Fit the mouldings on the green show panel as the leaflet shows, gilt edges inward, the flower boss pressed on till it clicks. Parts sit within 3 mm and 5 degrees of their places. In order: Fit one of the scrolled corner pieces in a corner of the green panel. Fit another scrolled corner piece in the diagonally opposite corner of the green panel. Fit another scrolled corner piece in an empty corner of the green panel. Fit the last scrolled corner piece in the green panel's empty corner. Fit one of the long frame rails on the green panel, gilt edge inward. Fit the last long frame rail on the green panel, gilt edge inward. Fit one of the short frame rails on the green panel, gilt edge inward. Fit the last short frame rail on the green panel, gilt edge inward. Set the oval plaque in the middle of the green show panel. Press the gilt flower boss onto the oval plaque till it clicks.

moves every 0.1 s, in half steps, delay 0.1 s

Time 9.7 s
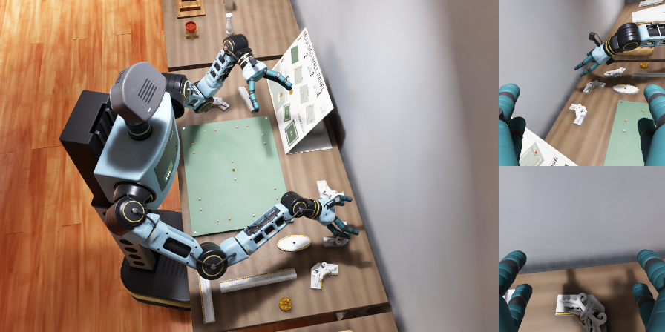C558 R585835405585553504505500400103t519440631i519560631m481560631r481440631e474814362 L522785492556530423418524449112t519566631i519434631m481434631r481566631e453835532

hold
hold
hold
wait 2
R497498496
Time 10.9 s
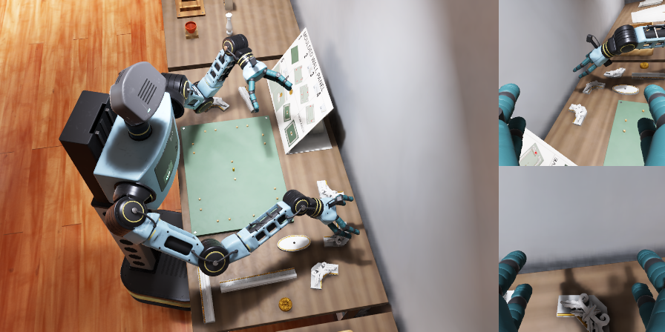C558 R586836405584554503504500400103t519440631i519560631m481560631r481440631e475815363 L522785492556530423417524449112t519566631i519434631m481434631r481566631e453835532

R496534498502500501500
R496542498
R496548498
R496552498
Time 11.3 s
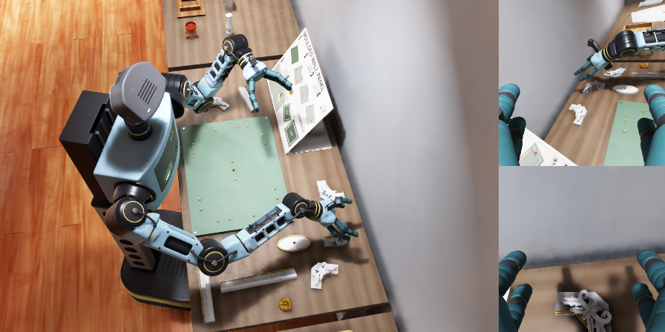C558 R586842405584554503504500400103t519440631i519560631m481560631r481440631e473817364 L522785492556530423417524449112t519566631i519434631m481434631r481566631e453835532

R498554499
R496556498e495510513
R496554498e498506512
R496550498
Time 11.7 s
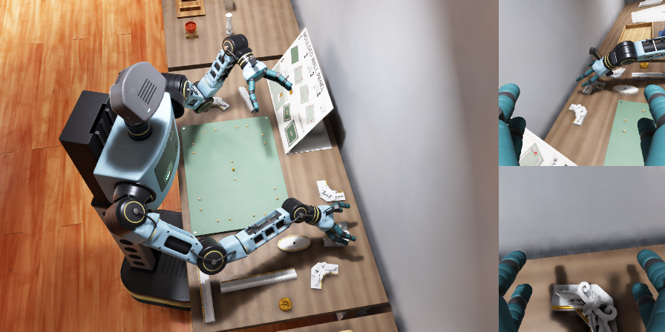C558 R586851405584554504504500400103t519440631i519560631m481560631r481440631e472819366 L522785492556530423417524449112t519566631i519434631m481434631r481566631e453835532

R496548498
R496544498
R496540498
R498534499
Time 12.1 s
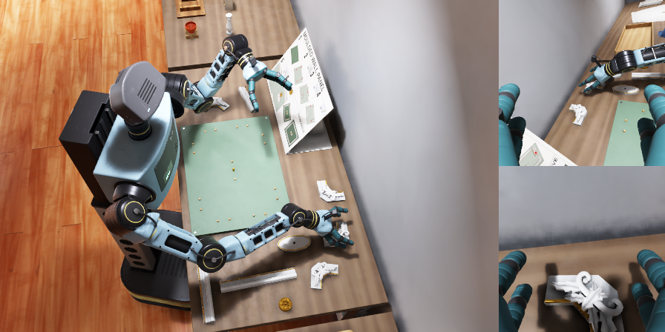C558 R585859405584554504504500400103t519440631i519560631m481560631r481440631e471820368 L522785492556530423418524449112t519566631i519434631m481434631r481566631e453835532

R498528499
R496520498
R496512500
R496508498
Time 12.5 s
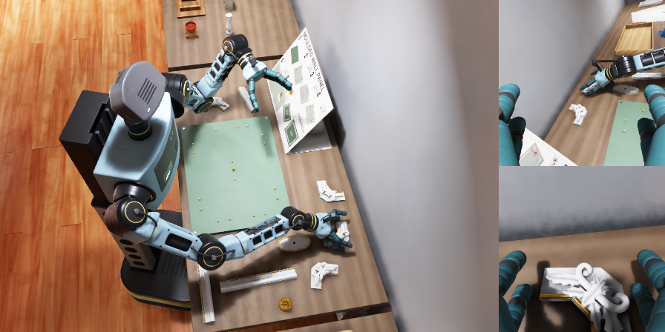C558 R585863405584554504504500400103t519440631i519560631m481560631r481440631e471821370 L522785492556530423417524449112t519566631i519434631m481434631r481566631e453835532

hold
R498500499
hold
hold
Rm500492500r500508500
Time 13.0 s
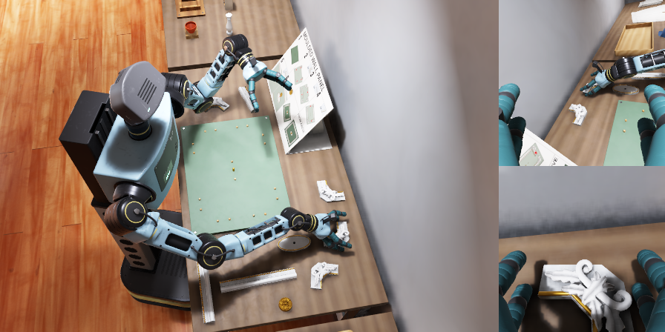C558 R585864405584554504504500400103t519440631i519560631m481560631r481440631e471821370 L522785492556530423417524449112t519566631i519434631m481434631r481566631e453835532

hold
Rm500492500r500508500
Rm500493500r500507500
Rm500494500
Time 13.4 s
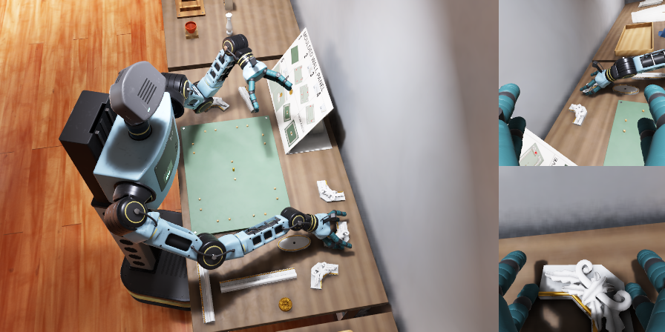C558 R585864405584554504504500400103t519440631i519560631m481551631r481448631e471821370 L522785492556530423417524449112t519566631i519434631m481434631r481566631e453835532

Rm500491499r500509500
Rm500489500r500512500
Rm500487500r500514500
Rm500484500r500517500
Rm500481500r500520500
Rm500480500
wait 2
R496488498
R496476498
R496456498
